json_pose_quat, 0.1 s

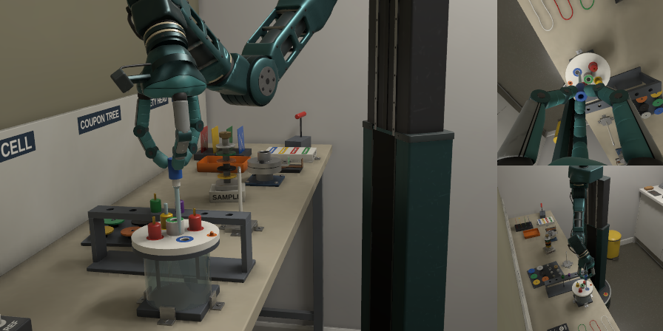R 463 381 245, 1 0 -100, 16 -99 0, 13, tips 0 -14 152, 14 8 152, -13 7 152. Base. Camera 556 1211 423, -23 -95 -23, -97 25 -3
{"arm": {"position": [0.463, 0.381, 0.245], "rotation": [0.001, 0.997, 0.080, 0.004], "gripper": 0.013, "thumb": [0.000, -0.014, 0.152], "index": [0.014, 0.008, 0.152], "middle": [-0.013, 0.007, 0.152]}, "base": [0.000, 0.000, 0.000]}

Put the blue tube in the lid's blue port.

{"arm": {"position": [0.455, 0.384, 0.237], "rotation": [0.011, 0.997, 0.080, 0.014], "gripper": 0.000, "thumb": [0.001, 0.001, 0.144], "index": [-0.007, -0.005, 0.138], "middle": [0.007, -0.002, 0.140]}}
